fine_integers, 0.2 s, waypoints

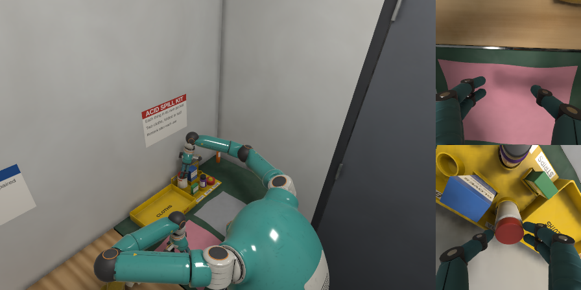R 656 -213 128, 16 20 -97, -70 71 3, 49, tips 0 -33 146, 12 32 147, -12 33 147. L 323 159 54, -2 1 -100, 100 -2 -2, 76, tips 0 47 145, 12 -46 146, -12 -46 146. Base. Camera -213 652 1117, 49 -68 -55, -80 -60 3
65581,-21307,12766,-10981,26959,1832,4904,0,-3333,14553,1152,3217,14699,-1152,3343,14685,32328,15922,5432,-22311,-21831,206,7569,0,4679,14516,1152,-4600,14650,-1151,-4600,14650,0,0,0

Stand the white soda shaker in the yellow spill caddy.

65610,-22180,14896,-10523,27048,1932,5455,0,-3508,14553,1152,3482,14648,-1151,3478,14685,32324,15929,5455,-22314,-21834,200,7609,0,4689,14511,1151,-4549,14682,-1151,-4549,14681,0,0,0
